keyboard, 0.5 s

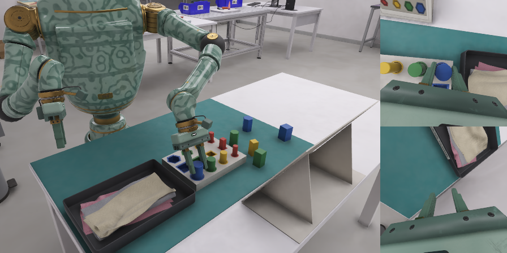R -377 461 714, 12 94 -32, 32 -34 -89, 39. L 31 549 714, 26 88 -39, -83 -1 -56, 36. Base. Camera 1367, 1 49 87, 100 -1 0

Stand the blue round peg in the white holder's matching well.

L> f9 x10
